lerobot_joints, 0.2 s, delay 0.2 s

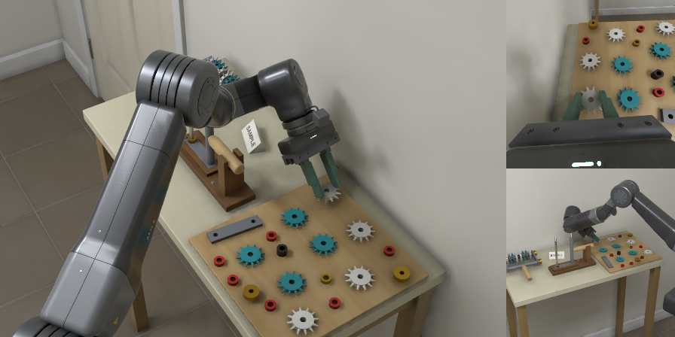R joints -13 69 50 -34 84 -50, 710 -28 49, -17 -61 -78, -96 27 0, 34. Torso joints 492. Camera -207 -527 1102, 58 43 -70, 59 -80 0
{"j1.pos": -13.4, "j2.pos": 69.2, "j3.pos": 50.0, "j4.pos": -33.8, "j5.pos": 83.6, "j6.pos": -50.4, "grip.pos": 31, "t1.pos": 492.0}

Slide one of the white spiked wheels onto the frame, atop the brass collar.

{"j1.pos": -19.3, "j2.pos": 63.1, "j3.pos": 51.9, "j4.pos": -34.2, "j5.pos": 86.2, "j6.pos": -53.9, "grip.pos": 23, "t1.pos": 492.0}
